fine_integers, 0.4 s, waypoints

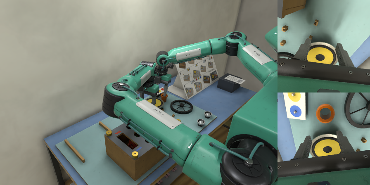R 684 -195 92, -1 6 -100, -97 -23 0, 60. L 651 -63 91, 1 -5 -100, 97 24 0, 60. Base. Camera 15 618 716, 62 -59 -51, -69 -72 0
68418,-19546,9190,-24361,19196,680,6030,65146,-6314,9101,19183,24404,-536,6014,0,0,0

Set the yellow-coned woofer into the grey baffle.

68418,-19546,8990,-24362,19197,678,6030,65141,-6032,9101,19182,24405,-533,6014,-6,12,5
